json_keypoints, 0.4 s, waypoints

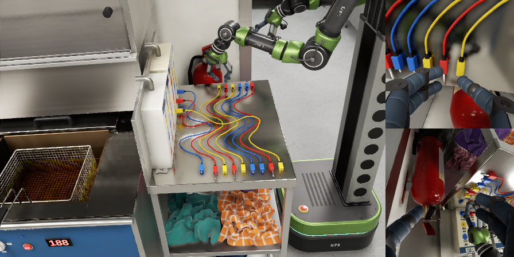R 346 -209 142, 62 29 -73, -42 91 0, 71, tips 0 -45 145, 12 44 147, -12 44 147. L 531 -35 57, -14 -15 -98, 99 -9 -13, 20, tips 0 19 146, 12 -18 147, -12 -18 146. Base. Camera 580 1410 878, 6 -80 -60, -100 0 -9
{"right": {"points": [271.2, -243.4, 230.0, 364.8, -250.4, 142.3, 326.3, -167.5, 142.3], "thumb": [0.0, -45.0, 145.5], "index": [11.5, 43.6, 146.8], "middle": [-11.5, 43.6, 146.8]}, "left": {"points": [547.7, -17.8, 174.4, 550.3, -37.2, 54.4, 511.1, -33.7, 59.5], "thumb": [0.0, 19.0, 145.7], "index": [11.5, -17.6, 147.0], "middle": [-11.5, -17.9, 146.4]}, "base": [0.0, 0.0, 0.000]}

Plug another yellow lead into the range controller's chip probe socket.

{"right": {"points": [271.7, -242.9, 230.9, 365.0, -250.2, 142.9, 326.3, -166.9, 143.0], "index": [11.5, 43.9, 146.9], "middle": [-11.5, 43.9, 146.9]}, "left": {"points": [550.1, -14.6, 181.4, 564.3, -35.1, 62.3, 525.0, -31.6, 63.6], "thumb": [0.0, 18.7, 145.7], "index": [11.5, -17.3, 146.9], "middle": [-11.5, -17.7, 145.9]}, "base": [-0.1, 0.0, 0.000]}
